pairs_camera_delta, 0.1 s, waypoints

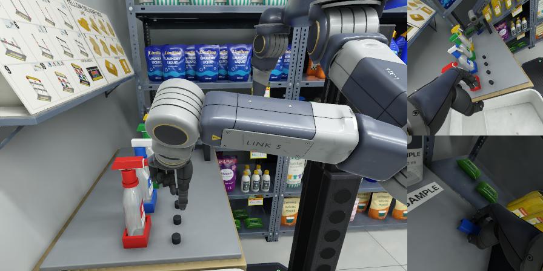R -94 65 1285, 1 93 36, -19 -35 92, 22, tips 15 27 124, 24 64 125, 6 65 125, -10 41 66, -21 40 59. L -50 125 459, 1 93 36, 30 34 -89, 38, tips 15 -20 124, 23 -73 125, 6 -73 125, -10 -41 66, -21 -39 60. Base. Camera 563, -1 -93 -36

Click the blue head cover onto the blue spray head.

R: position x=+0 y=+0 z=+0 rotation rx=+0.1 ry=-0.3 rz=-0.6 grip=-16 thumb thumb_x=+1 thumb_y=+11 thumb_z=-3 index index_x=-1 index_y=-4 index_z=-2 middle middle_x=+0 middle_y=-4 middle_z=-2 ring ring_x=+0 ring_y=+0 ring_z=-2 little little_x=+0 little_y=+0 little_z=-2 | L: position x=+0 y=+0 z=+0 grip=-1 thumb thumb_x=+0 thumb_y=-1 thumb_z=+0 index index_x=+0 index_y=+0 index_z=+0 middle middle_x=+0 middle_y=+0 middle_z=+0 ring ring_x=+0 ring_y=+0 ring_z=+0 little little_x=+0 little_y=+0 little_z=+0
